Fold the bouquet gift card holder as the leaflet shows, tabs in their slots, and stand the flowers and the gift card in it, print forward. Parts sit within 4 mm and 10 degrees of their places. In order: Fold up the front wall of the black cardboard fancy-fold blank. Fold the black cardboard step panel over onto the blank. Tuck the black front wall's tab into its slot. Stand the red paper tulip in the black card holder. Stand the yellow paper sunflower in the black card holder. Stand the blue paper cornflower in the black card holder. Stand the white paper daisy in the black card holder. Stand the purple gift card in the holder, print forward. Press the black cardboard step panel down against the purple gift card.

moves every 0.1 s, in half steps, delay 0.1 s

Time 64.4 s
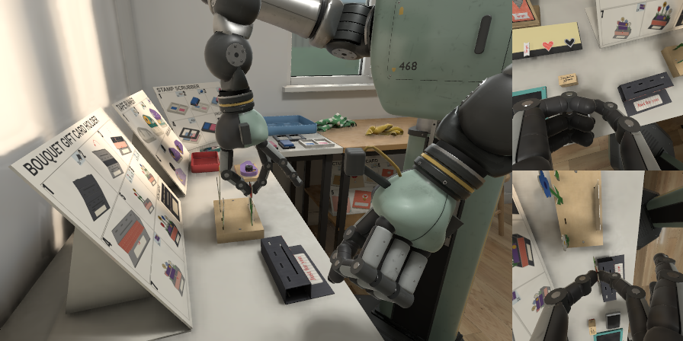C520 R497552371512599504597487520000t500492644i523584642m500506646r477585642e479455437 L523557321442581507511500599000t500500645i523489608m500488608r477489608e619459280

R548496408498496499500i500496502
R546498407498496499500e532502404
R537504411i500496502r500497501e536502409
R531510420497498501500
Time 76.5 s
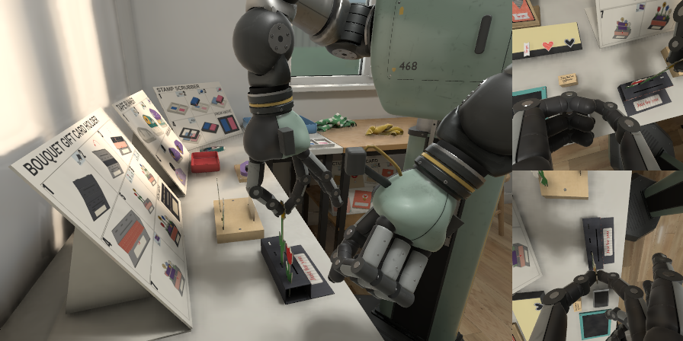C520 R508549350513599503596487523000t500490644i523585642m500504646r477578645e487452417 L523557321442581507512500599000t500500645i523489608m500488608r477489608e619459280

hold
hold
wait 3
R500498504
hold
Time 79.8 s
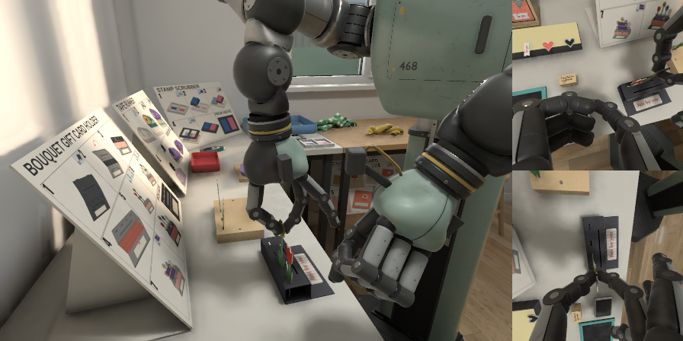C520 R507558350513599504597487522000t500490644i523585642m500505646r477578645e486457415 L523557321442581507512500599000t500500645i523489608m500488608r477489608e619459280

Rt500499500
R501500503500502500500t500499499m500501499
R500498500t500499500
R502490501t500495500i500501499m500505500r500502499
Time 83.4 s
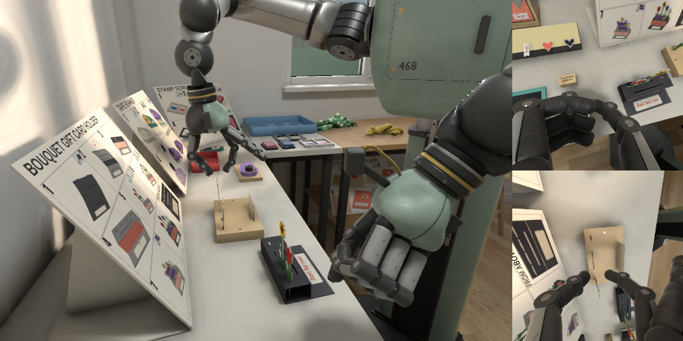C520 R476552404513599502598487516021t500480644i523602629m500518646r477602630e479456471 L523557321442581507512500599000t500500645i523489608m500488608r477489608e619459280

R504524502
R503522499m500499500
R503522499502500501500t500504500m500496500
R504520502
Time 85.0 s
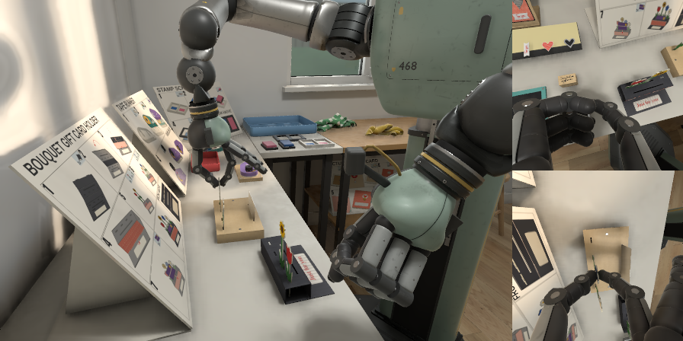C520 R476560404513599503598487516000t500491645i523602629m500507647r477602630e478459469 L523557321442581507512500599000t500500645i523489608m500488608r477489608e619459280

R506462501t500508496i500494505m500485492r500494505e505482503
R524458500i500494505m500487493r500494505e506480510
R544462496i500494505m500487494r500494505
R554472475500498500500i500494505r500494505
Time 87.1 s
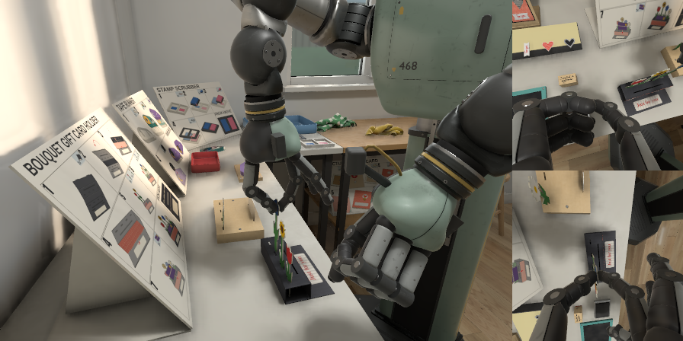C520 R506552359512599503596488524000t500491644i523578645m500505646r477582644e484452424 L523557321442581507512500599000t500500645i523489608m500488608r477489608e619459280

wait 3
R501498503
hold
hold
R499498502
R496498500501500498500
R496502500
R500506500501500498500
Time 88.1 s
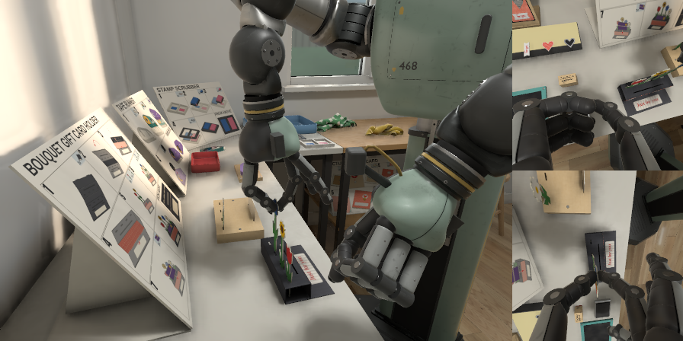C520 R505552359513599504596487523000t500491644i523578646m500505646r477582644e483453424 L523557321442581507512500599000t500500645i523489608m500488608r477489608e619459280

R502510501
R501510503
R501510503
R502508501
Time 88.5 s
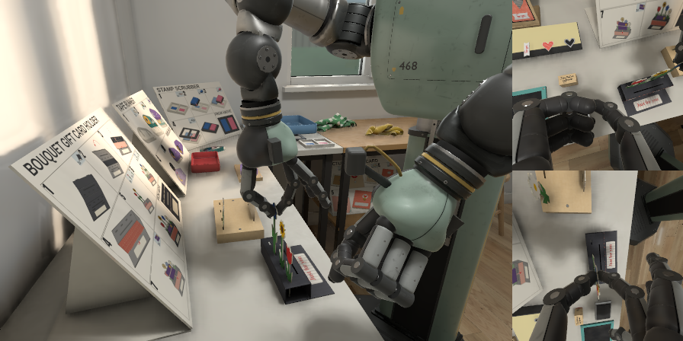C520 R505555358513599504596486524000t500491644i523578646m500505646r477582644e483454423 L523557321442581507512500599000t500500645i523489608m500488608r477489608e619459280

R502508501
R502510501
R501510503
R501508503
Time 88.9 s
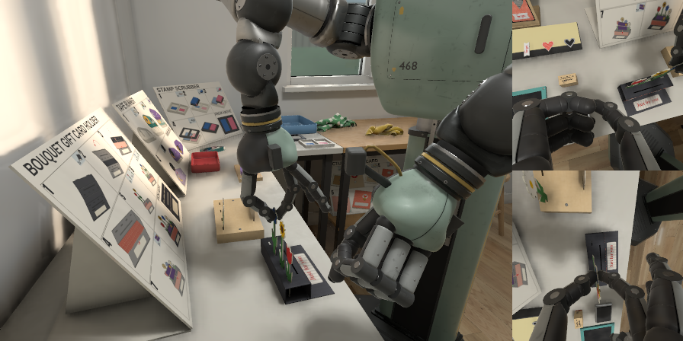C520 R505557358513599504596486524000t500491644i523578646m500505646r477582644e483456423 L523557321442581507512500599000t500500645i523489608m500488608r477489608e619459280

R501508503
R502510501
R502510501
R501508503
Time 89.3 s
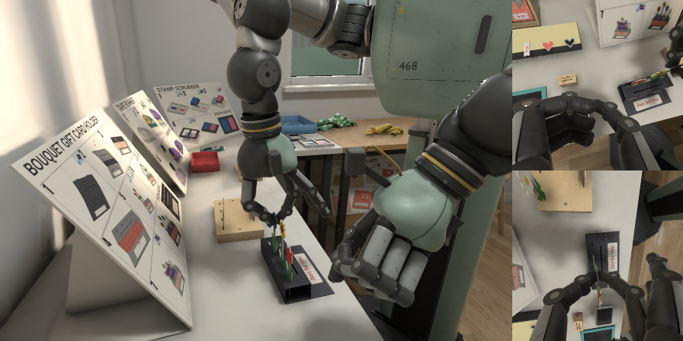C520 R505559358513599504596486524000t500491644i523578646m500505646r477582644e483457422 L523557321442581507512500599000t500500645i523489608m500488608r477489608e619459280

R501508503
R501510503
hold
R502502501
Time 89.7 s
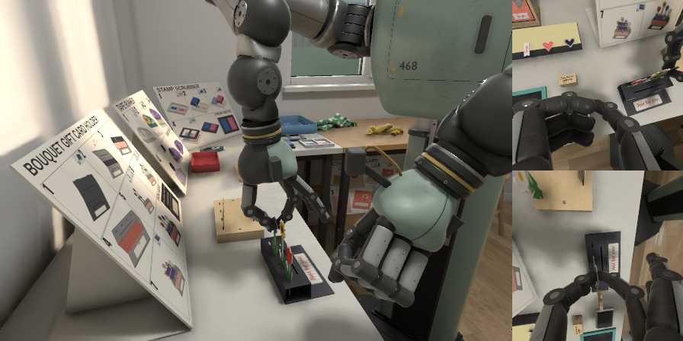C520 R505562358513599504596486524000t500491644i523578646m500505646r477582644e482458422 L523557321442581507512500599000t500500645i523489608m500488608r477489608e619459280

hold
hold
R501500503
R501500503500502500500t500504498m500493497
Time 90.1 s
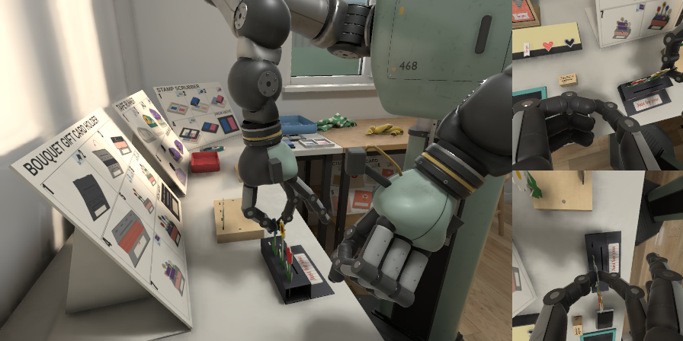C520 R505562358513599504596486524000t500491644i523578646m500505646r477582644e482458422 L523557321442581507512500599000t500500645i523489608m500488608r477489608e619459280

R501500503500504500500t500501500m500499500
R501500503498504499500t500499500m500501500
hold
R502500501500502500500t500499500m500501500
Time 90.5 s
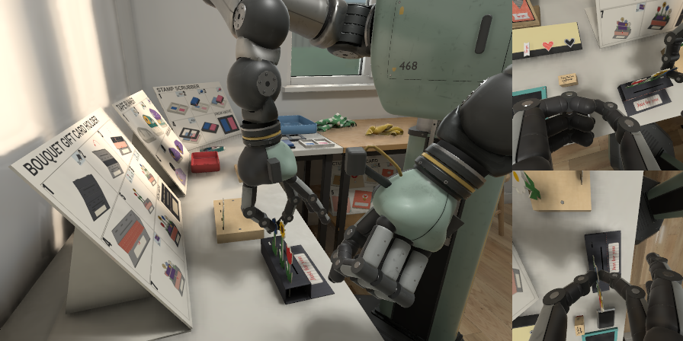C520 R505562358514599503597486521000t500490644i523578646m500507646r477582644e482459423 L523557321442581507512500599000t500500645i523489608m500488608r477489608e619459280

Rt500498500
R502494501500502500500t500494500i500502499m500505500r500501499
R501486503t500489500i500513493m500511499r500511493
R499472506i500517489m500510500r500516490
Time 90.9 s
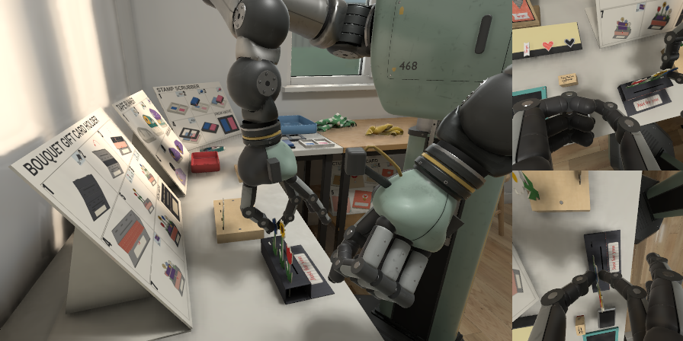C520 R505561358514599503597486520008t500486644i523581644m500511646r477583643e482458423 L523557321442581507512500599000t500500645i523489608m500488608r477489608e619459280

R499458513t500494500i500517489r500513491
R484460521t500498501i500513490r500511491e500474524
R458476533500502500500i500509493r500507494e495482535
R438494544500504500500r500506495e490492544
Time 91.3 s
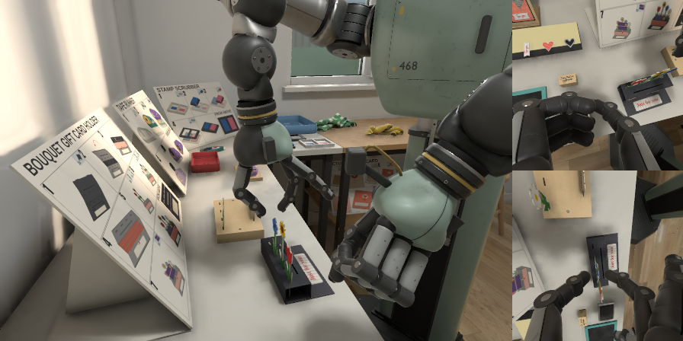C520 R501554363514599503597486519021t500480645i523599632m500518646r477599632e482453429 L523557321442581507512500599000t500500645i523489608m500488608r477489608e619459280

R424504548499504502500i500503497e488500550
R423508552499504502500
R432508554r500501499
R447506561499502502500i500501499
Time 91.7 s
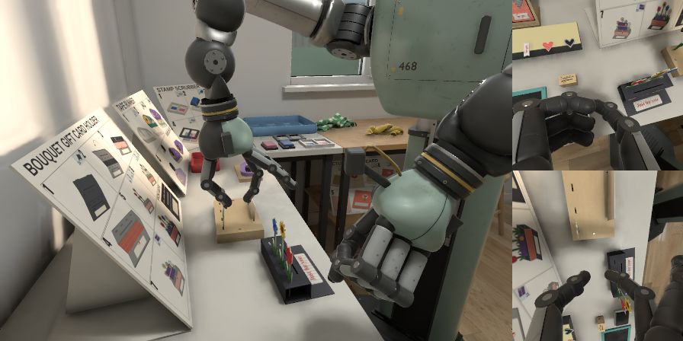C520 R485555373513599502598486517021t500480645i523602630m500518646r477602630e479454441 L523557321442581507512500599000t500500645i523489608m500488608r477489608e619459280

R462504571
R480502561
R494500532
hold
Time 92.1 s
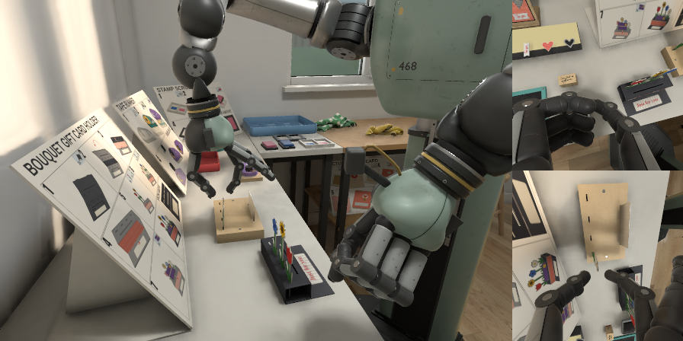C520 R479556385513599501598487516021t500480645i523602629m500518646r477602629e478455452 L523557321442581507512500599000t500500645i523489608m500488608r477489608e619459280

hold
hold
hold
hold
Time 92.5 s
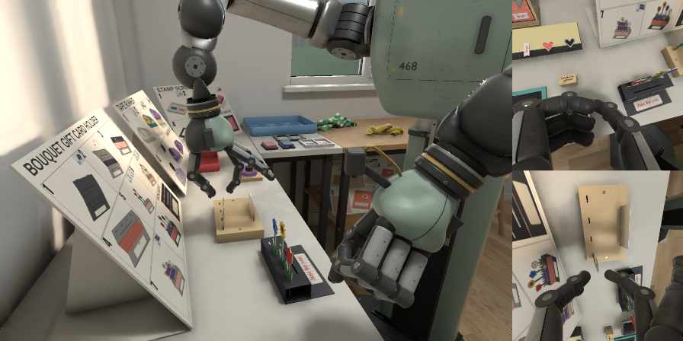C520 R479556385513599502598487516021t500480645i523602629m500518646r477602629e478455451 L523557321442581507512500599000t500500645i523489608m500488608r477489608e619459280

hold
R502498501
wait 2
R501508503
R501518503
R502524501502502501500
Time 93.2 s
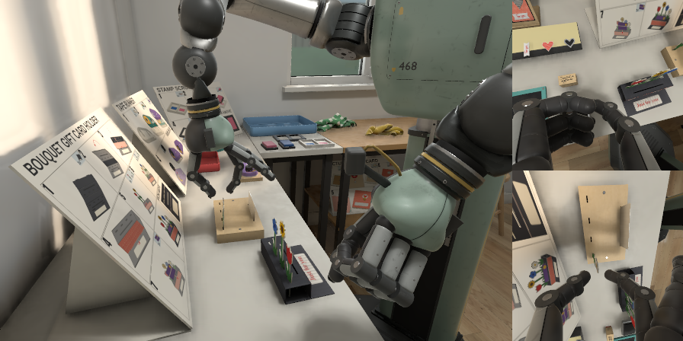C520 R479557385513599502598487516021t500480645i523602629m500518646r477602629e477456451 L523557321442581507512500599000t500500645i523489608m500488608r477489608e619459280

R503522499t500502500m500499500
R503522499t500506500m500496500
R504522502
Rt500506500m500496500e495518496
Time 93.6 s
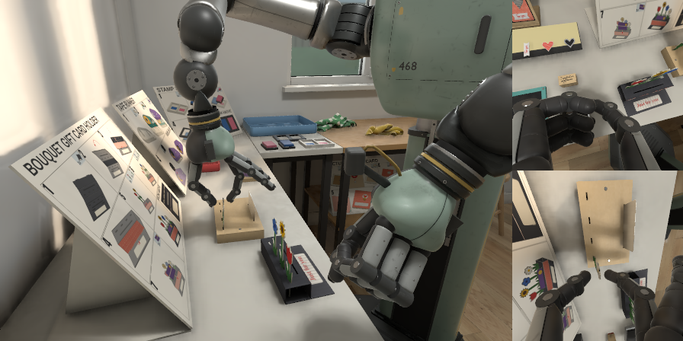C520 R479563385512599503598487515016t500483645i523602629m500516646r477602629e477459449 L523557321442581507511500599000t500500645i523489608m500488608r477489608e619459280

R502502501t500506500m500495500
Rt500506500
Rt500506500m500495500
Rt500506500m500495500
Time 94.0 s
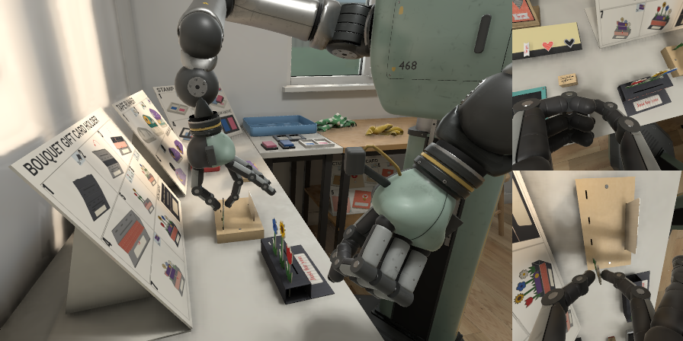C520 R479564385512599502598487515005t500489645i523602629m500511646r477602629e476460450 L523557321442581507512500599000t500500645i523489608m500488608r477489608e619459280

Rm500495500
Rm500495500
Rt500503498i500500501m500495498r500499501
Rt500507496i500497503m500490495r500496503
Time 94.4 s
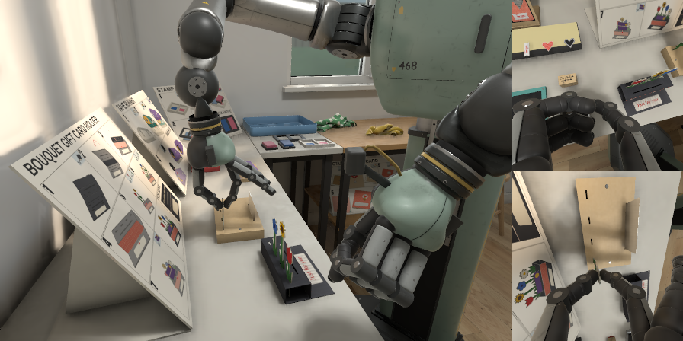C520 R479564385512599502598487515000t500492646i523602629m500508647r477602629e476460450 L523557321442581507512500599000t500500645i523489608m500488608r477489608e619459280

Rt500510495i500494505m500486492r500494505
R502494501i500494505r500494505
R502480501i500494505m500486493r500494505
R504464500t500510496i500494505r500494505
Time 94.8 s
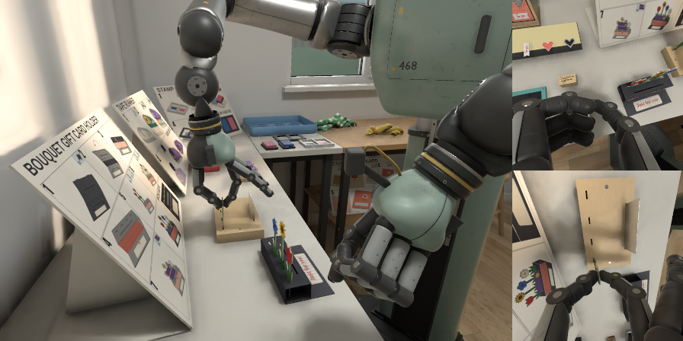C520 R479562385512599502598487515000t500493645i523597634m500507646r477596634e476460450 L523557321442581507512500599000t500500645i523489608m500488608r477489608e619459280

R520462494500498500500i500493505r500493505
R541468488500496500500i500493505r500493504
R563474479500494500500i500493504r500493504
R580478471501492498500i500494504r500493504
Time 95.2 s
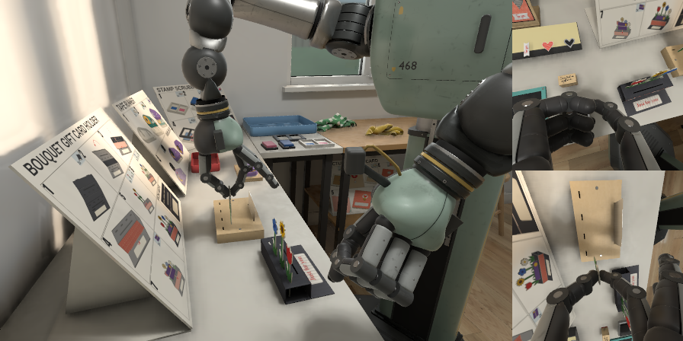C520 R487555382512599502598488518000t500494645i523589640m500508646r477588640e477456449 L523557321442581507512500599000t500500645i523489608m500488608r477489608e619459280

R578484466501492498500i500495503r500493504
R569490462500492500500i500495503r500493504
R549500452i500498501r500494503
R531508448
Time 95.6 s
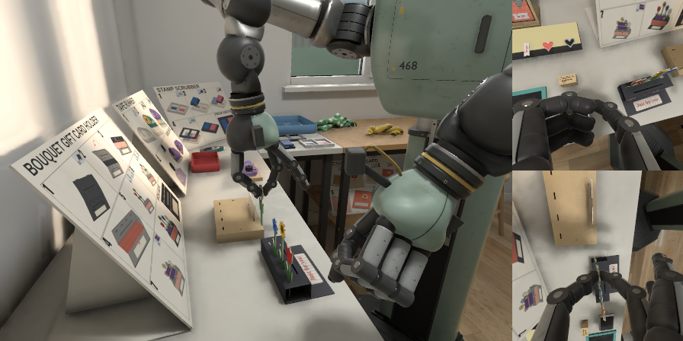C520 R501553373512599504597488523000t500494645i523583643m500508646r477580644e479455438 L523557321442581507511500599000t500500645i523489608m500488608r477489608e619459280

R516514461i500499500r500497501
R507514481
R503508495i500498501
Ri500497501
